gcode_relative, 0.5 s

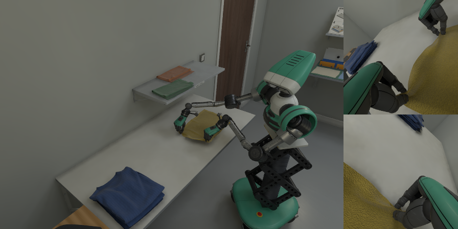R 681 -236 18, 0 0 -100, 74 67 0, 0, tips 14 32 125, 17 48 125, 6 45 63, -10 41 57, -22 41 51. L 499 -82 55, 17 2 -99, -97 -16 -17, 0, tips 15 -35 125, 17 -50 125, 6 -45 63, -10 -43 56, -22 -42 51. Base. Camera 788 1333 1170, -2 -85 -53, -100 4 -2

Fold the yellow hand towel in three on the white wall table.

T1 G91 G1 X-14.9 Y10.2 Z36.8 A2.8 B-3.5 C-1.8 S0.0
T1 M100 (ring) 0.3 2.0 -1.6
T2 G91 G1 X1.0 Y32.9 Z27.9 A0.6 B-2.1 C1.7 S0.4
